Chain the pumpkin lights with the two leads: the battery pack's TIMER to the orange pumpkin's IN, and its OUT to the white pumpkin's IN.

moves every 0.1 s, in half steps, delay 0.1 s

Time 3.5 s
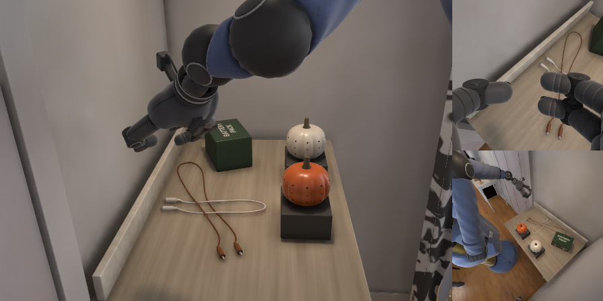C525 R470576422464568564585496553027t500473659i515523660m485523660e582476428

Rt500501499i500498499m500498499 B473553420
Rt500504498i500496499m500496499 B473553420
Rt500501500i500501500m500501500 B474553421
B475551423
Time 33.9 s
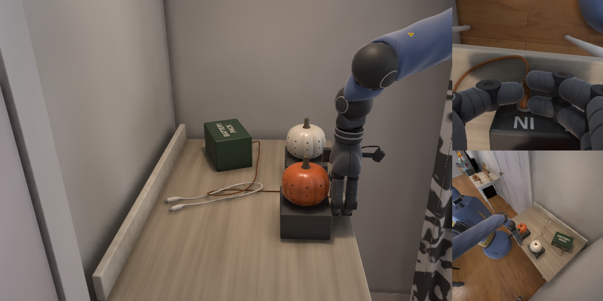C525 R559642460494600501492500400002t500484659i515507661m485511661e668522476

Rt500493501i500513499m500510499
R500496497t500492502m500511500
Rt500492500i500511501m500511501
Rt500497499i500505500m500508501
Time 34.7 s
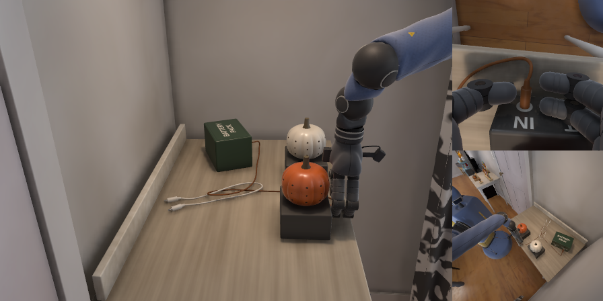C525 R559642460494600500492500400024t500476659i515522660m485525660e668522476

Rm500499501
Rm500498501
R500496500i500501500
R502480507506496505500t500499500m500498500
R506460519515494511500e539482484
R506436532521492515500m500499499e558474475
R504420542524488518500e566476474
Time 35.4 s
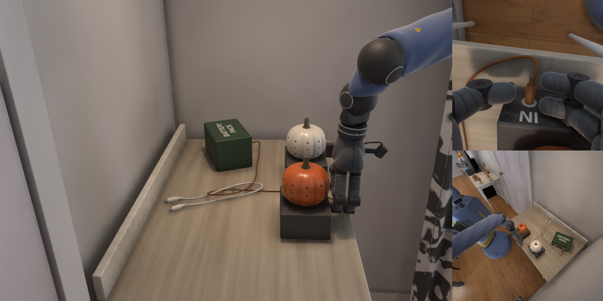C525 R559638462490599505494505400024t500476659i515522660m485523661e672520474

R495412551527486517500e562478473
R480408555529486518500e550480475
R455414551527486517500e521482481
R434426546525488516500e493484490
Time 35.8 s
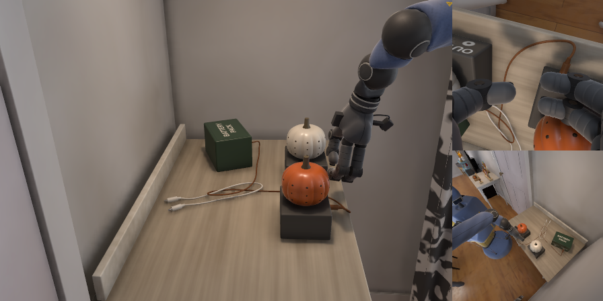C525 R558620474476595522502523403024t500476659i515523660m485523660e684515468

R413446538522488514500e462488497
R399464530519488511500e440494504
R390484519516488509500e422500508
R385500508512486507500e413504511
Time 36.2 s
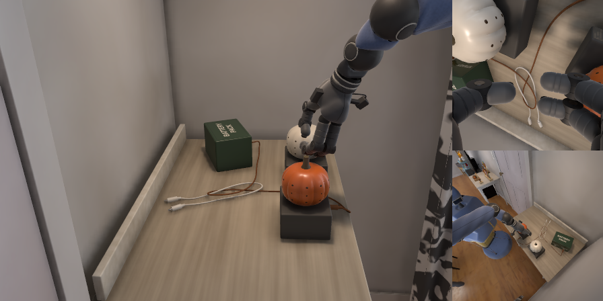C525 R540608483465588533508538408025t500476659i515523660m485523660e677511466

R386516496508486503500e405512515
R388530490504486501500e401518514
R392542485502484497500e397524512
R394548482499484494500e392528508
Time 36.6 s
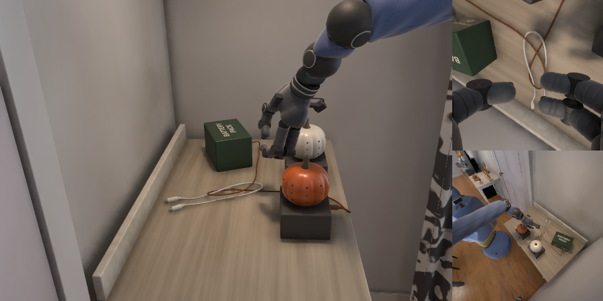C525 R516611484460585534517543411025t500476659i515523660m485523660e656512467

R395552481495484489500e386532506
R398554480492484484500e378534500
R398558480487484481500e368538491
R399558479483482475500e359542479
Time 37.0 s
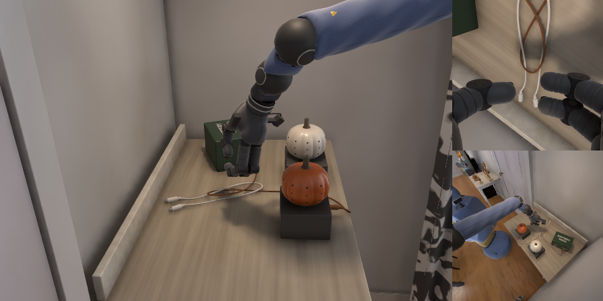C525 R494622480464590526531538413025t500476659i515523660m485523660e630517467

R407552482483484473500e354544466
R415544485483486473500e354560466
R428538487482488474500e363572467
R439534488482490477500
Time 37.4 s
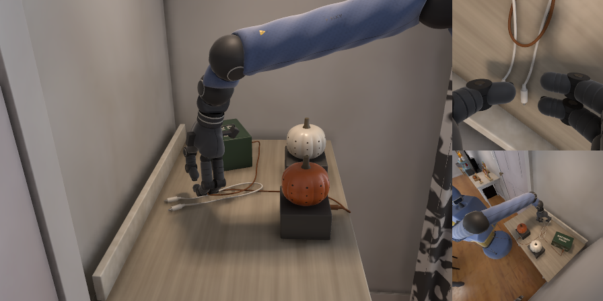C525 R474634477481598510547518414025t500476659i515523660m485523660e600526460

R453526490489492482500
R465516490492494487500
R482506494
R494500498500500497500
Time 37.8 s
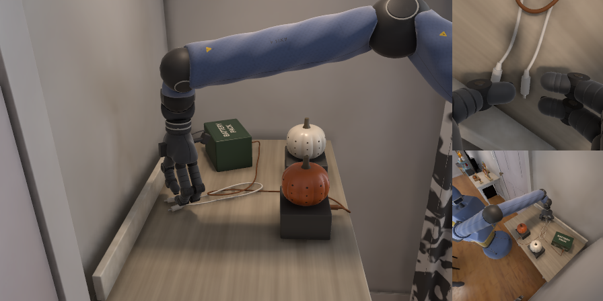C525 R464640474495600498554501416025t500476659i515523660m485523660e578536451

R503498500500500500500
hold
R501498498
hold
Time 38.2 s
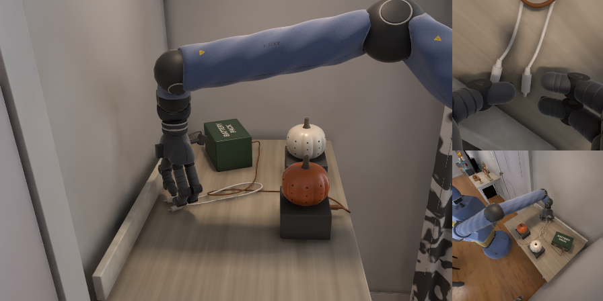C525 R463641474496600497555500416025t500476659i515523660m485523660e576537449

R506504495500504500500
R514514495500508500500
R510522497
R504522498
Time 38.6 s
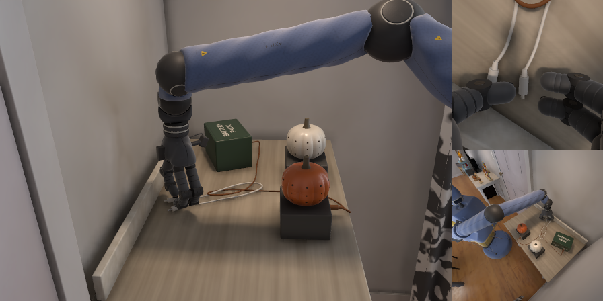C525 R464642473496600497552500415025t500476659i515523660m485523660e577537451

R505516489
R510508483
R514504478
R512504477
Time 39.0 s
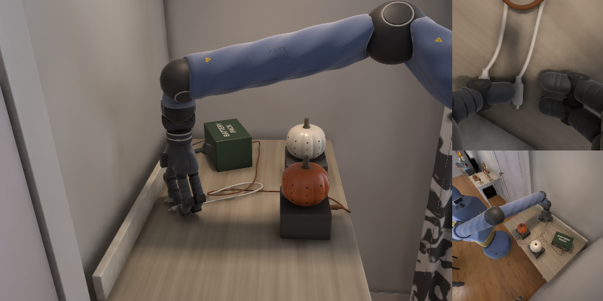C525 R466646472496600497552500414025t500476659i515523660m485523660e579539454

R507508488
R501512496
R498510499
hold
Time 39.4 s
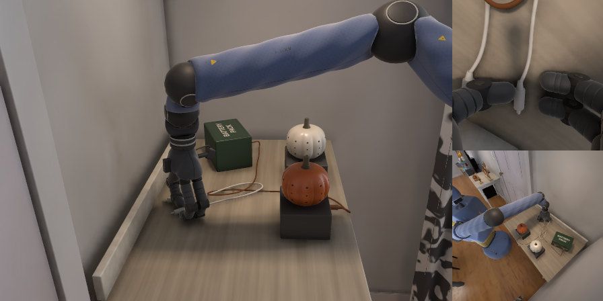C525 R467648469495600497552500414025t500476659i515523660m485523660e580539455

hold
R496496499t500501500
R492492501500502500500i500501502
hold
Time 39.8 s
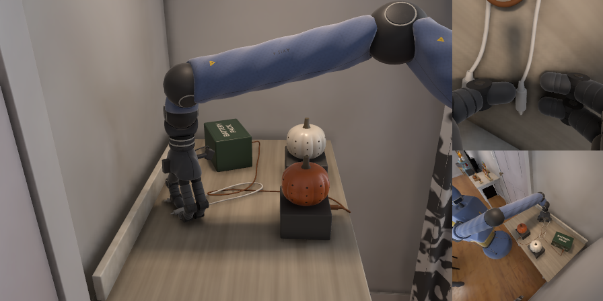C525 R467648470496600497551500414024t500476658i515523660m485523660e580539455

hold
Ri500499499
Rt500505500i500494499m500495500
hold
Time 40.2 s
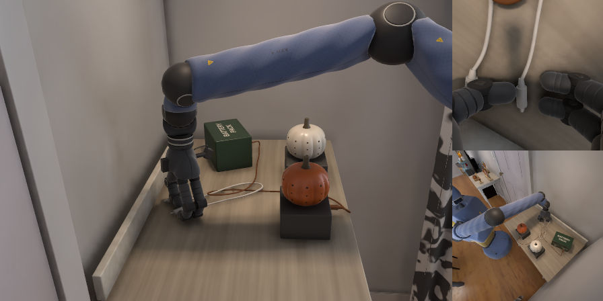C525 R466648470496600497551500414024t500477658i515523660m485523660e579539454

Ri500495500m500495500
Rt500503500i500495500m500495500
Ri500495500m500495500
Rt500503500i500495500m500495500
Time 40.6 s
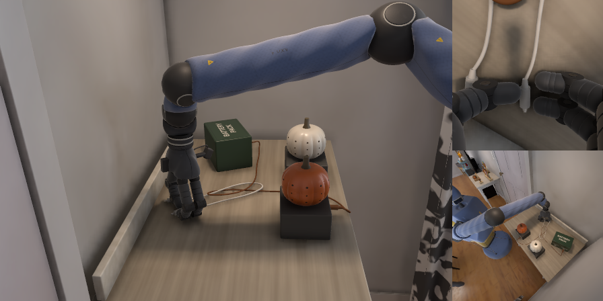C525 R466648470496600497551500414012t500482658i515516660m485516660e579539454

Rt500498500i500495500m500495500
Ri500495500m500495500
Ri500495500m500499500
Rt500501500i500500499
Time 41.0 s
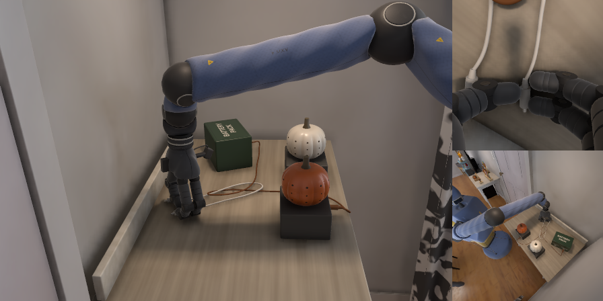C525 R466648470496600497551500414007t500481659i515510660m485511660e579539454

Rt500504499i500500499m500499499
Rt500505498i500499499m500497499
hold
Rt500503499
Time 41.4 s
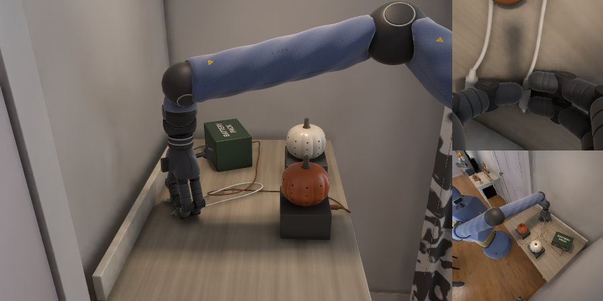C525 R466648470496600497551500414004t500483658i515510659m485511660e579539454

R501494498
R501488498t500503499
R500482497i500498499m500497499
R500478497t500503499
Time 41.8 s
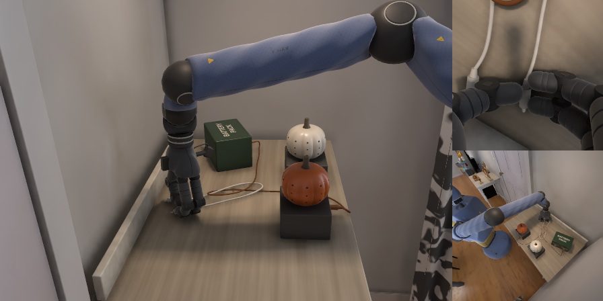C525 R466646470496600497551500414004t500484658i515509660m485511660e579539454

R500482497
R500490500
hold
hold
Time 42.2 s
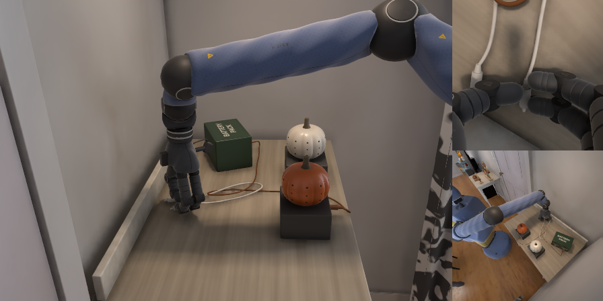C525 R466644470496600497551500414004t500484658i515509659m485511660e580537453

hold
R507480483505498506500t500505498i500496499m500495498
R516462467511494513500t500506497i500495498m500494497
R531440451516490519500
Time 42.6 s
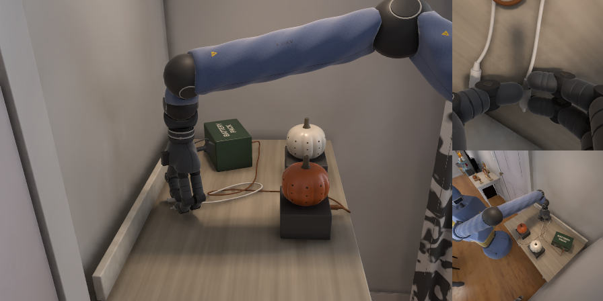C525 R467642468493600500552503414003t500484659i515509660m485511661e582536454

R539430437518488523500t500507497m500493497
R543420430518490526500e600438519
R547416428518490526500e599438510
R554412433516490522500t500507496i500495497e595442505
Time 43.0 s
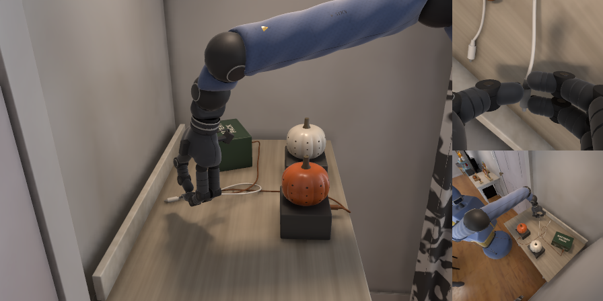C525 R475626456475596512556525421003t500484659i515509660m485511661e601523459

R559412439515492521500e593446501
R563414447513494517500e591450497
R569412456509496514500e592454493
R574412470507500510500e593456491
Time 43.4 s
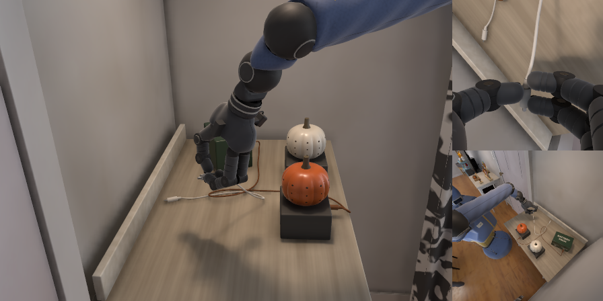C525 R488607444460589521555542428003t500484659i515509660m485511661e622510458

R579414481507502508500e594460490
R584420494505504506500e599468490
R589428510505506504500e604476494
R591442534503508502500e603488498
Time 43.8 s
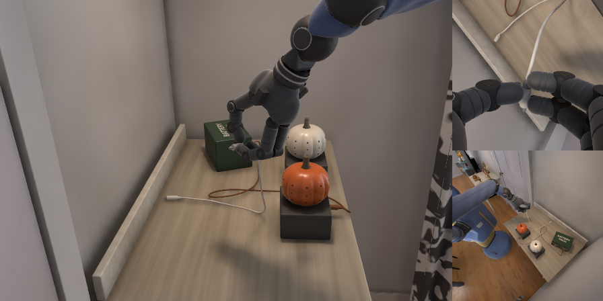C525 R506590441454584527550550429003t500484659i515509660m485511661e643501456

R590458553504510501500e598498505
R588480569503514500500e591510512
R582500577502514497500e579518518
R578518579501514496500e571526522
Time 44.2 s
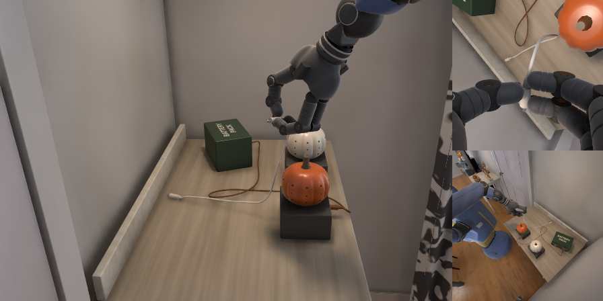C525 R525582454455583533543553427003t500484659i515509660m485511661e665500456

R578532577498516496500e564532524
R578548569496518495500e560536526
R576562558496518495500e553538526
R573572543495518496500e549542528
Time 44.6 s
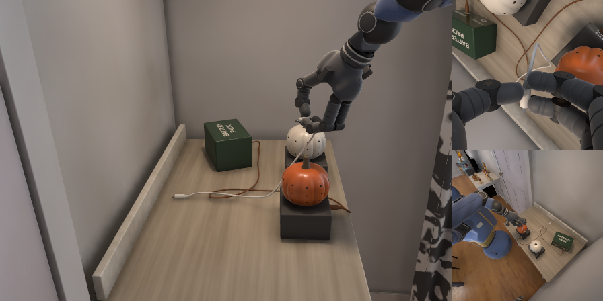C525 R542591470461585536536550421003t500484659i515509660m485511661e680506461

R573580529492518497500e545546530
R572586513489520495500e537544527
R567592497488520493500e527542527
R558592478485520494500e515536523
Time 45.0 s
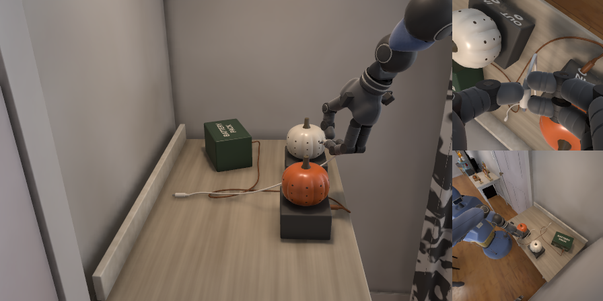C525 R558610476468588535525544414003t500484659i515509660m485511661e690515467

R554588460483522493500e502528521
R542582439481524489500e476516520
R527574423478526486500e451506516
R506560413479526485500e427496511
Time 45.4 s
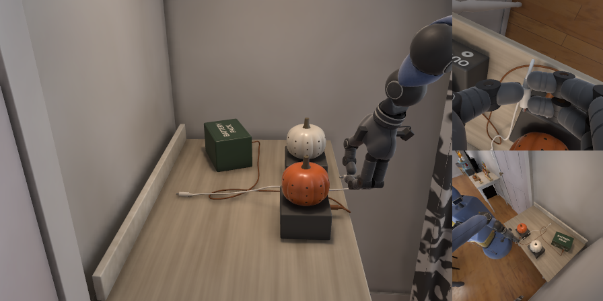C525 R569629466478593528512531406003t500484659i515509660m485511661e689520471

R491546414483524485500e411490507
R478534425488520486500e408488504
R474526437489516487500e414492502
R477518451491512491500e431496499
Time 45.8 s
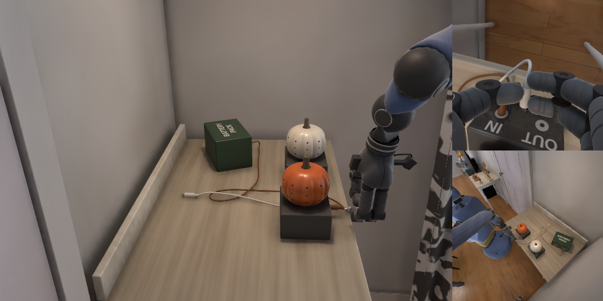C525 R568639449492597521498521402003t500484659i515509660m485511661e671518472

R480510466495508494500
R489504482
R496500492
hold
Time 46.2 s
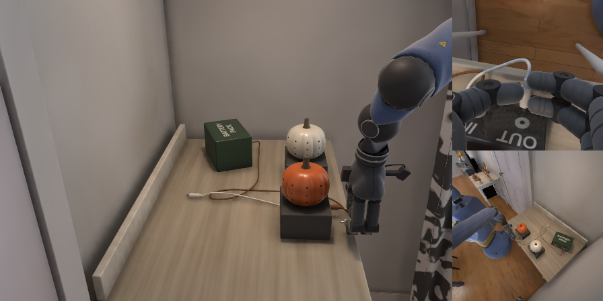C525 R565641443497598518494518402003t500484659i515509660m485511661e659516471

hold
hold
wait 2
R497498498
hold
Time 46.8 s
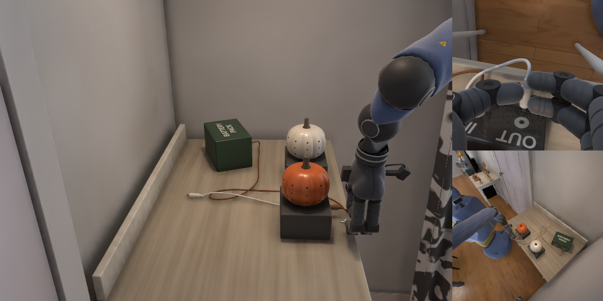C525 R565641443496598518494518402003t500484659i515509660m485511661e659516471

hold
hold
R491500499t500511494i500492496m500490495
R484502501500502500500t500515491i500489494m500487492
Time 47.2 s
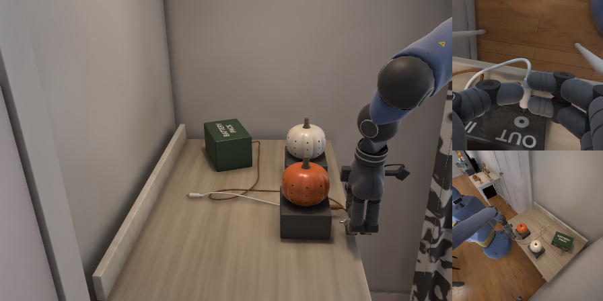C525 R564641443496598518494518402003t500484659i515509660m485511661e659516471

R483502500i500488494m500486492
R486500499t500515490i500488493
Rt500516490
Ri500488493
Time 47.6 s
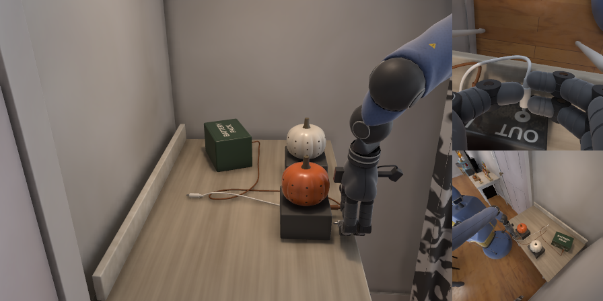C525 R561642444497598518493517402003t500484659i515508660m485511661e655517472

hold
hold
R496498499
R493498500
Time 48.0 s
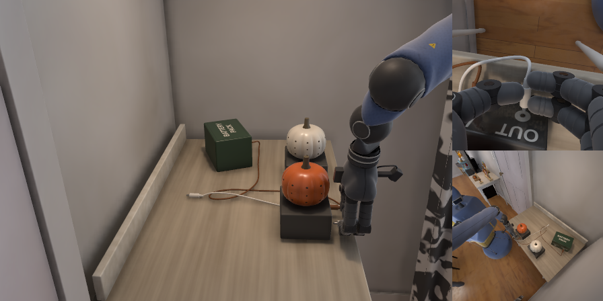C525 R561642444497598518493517402002t500485659i515508661m485511661e655517472

R491498499
R492498497500502500500
R491498499
R490498500
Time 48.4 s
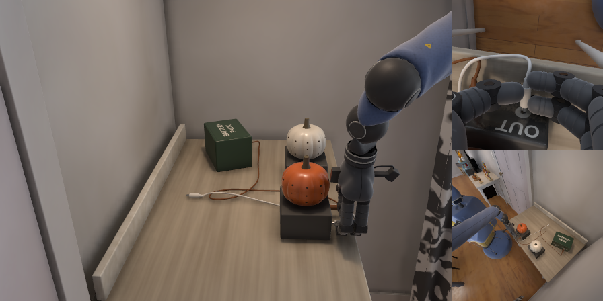C525 R559642444497598518493517402002t500485659i515508661m485511661e654517472

R490498500
R488496499
R487496498
R486496499
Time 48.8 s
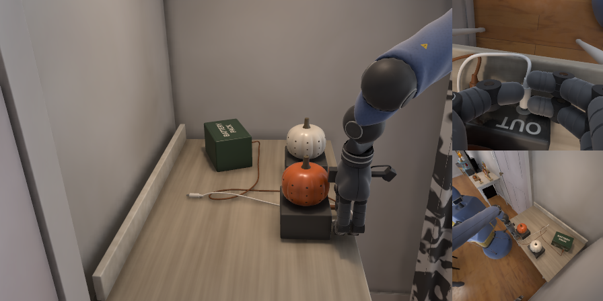C525 R558642444497598518492517402002t500485659i515508661m485511661e652517472

R483496500
R483496500
R487496498
hold
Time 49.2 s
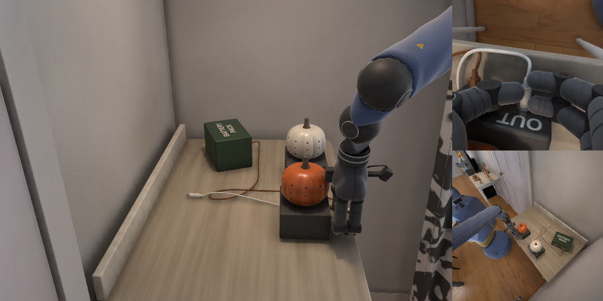C525 R556642444497598518493517402002t500485659i515508661m485511661e651518472

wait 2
R496496499
R501496498
hold
Ri500487492
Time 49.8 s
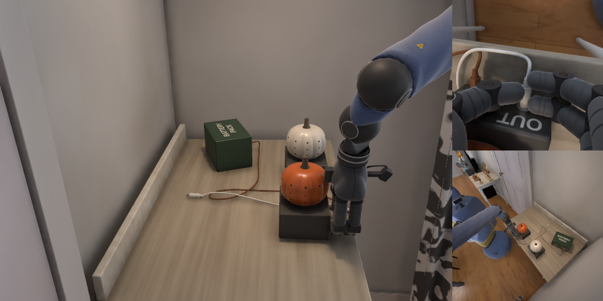C525 R556642444497598518493517402002t500485659i515508661m485511661e651518472

Rt500510493i500493495m500491494
Rt500500497i500505498m500502497
Rt500493500i500510499m500510499
Rt500491501i500512500m500511499
Rt500492501i500511501m500511500
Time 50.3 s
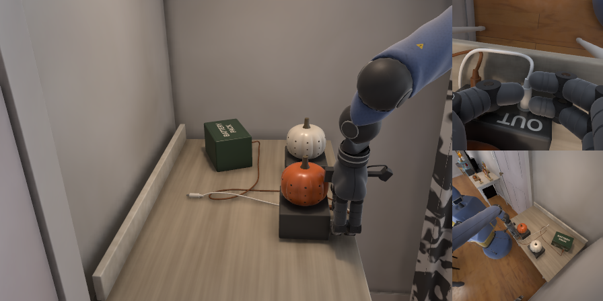C525 R556642444497598518493517402006t500484658i515512659m485513660e651518472

Rt500497500i500506501m500508500
Ri500502500
Rm500503500
hold
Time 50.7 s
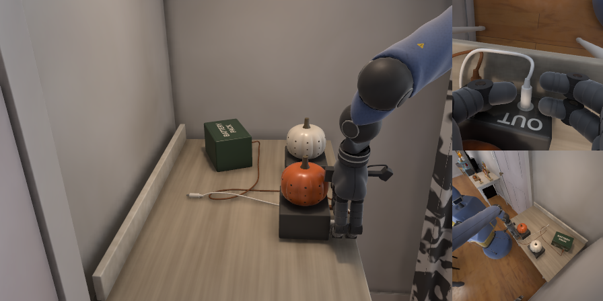C525 R556642444497598518493517402024t500477659i515522660m485524660e651518472

hold
Rm500499501
hold
R500496497502500501500t500499500i500501500
R502478497504500505500
R505456496505502511500m500499500e547482490
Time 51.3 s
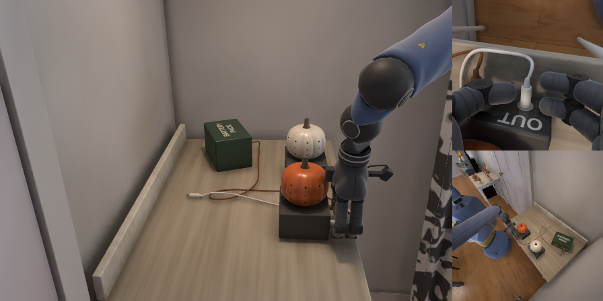C525 R556641444496598518492518402024t500476659i515522660m485524661e652517472

R505428496506504519500e572476483
R500408500507504525500m500499500e586476481
R488398506507504525500e583478481
R473396510506506526500e569482481
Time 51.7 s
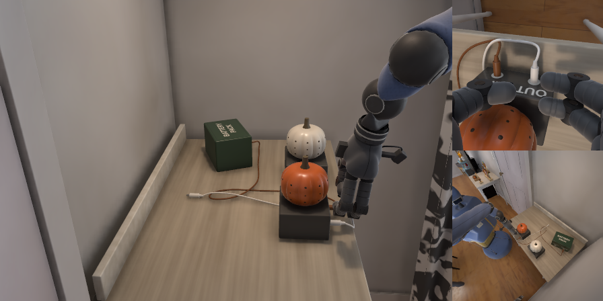C525 R557625445482596523487521403024t500476659i515523660m485523660e665512468

R455402514507506525500e543486485
R437410518506506522500e517490490
R419430523505504521500e486494495
R407450526504504518500e466500502
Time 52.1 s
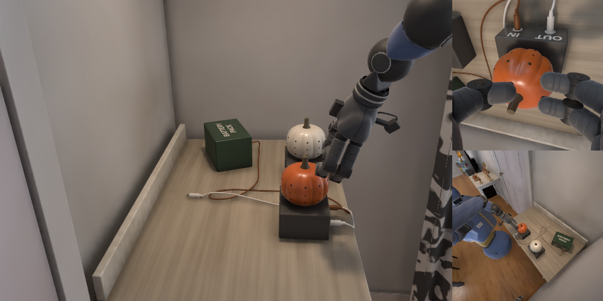C525 R545605449467590528479522405024t500476659i515523660m485523660e673508464

R402484532502504514500e445512514
R400514539501504513500e435524522
R405538542499504509500
R411552541
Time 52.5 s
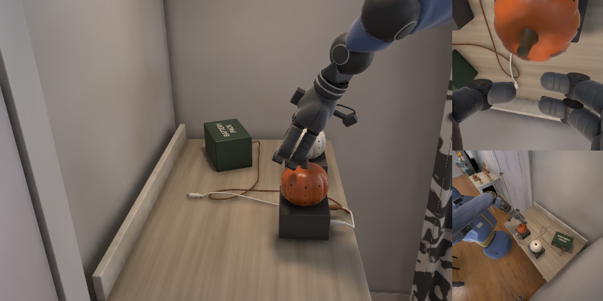C525 R524604457460587529474520405024t500476659i515523660m485523660e662509465

R414560544497500500500
R414560546495500496500e420546525
R416560548491500491500e413542518
R416560548489498487500e405544512
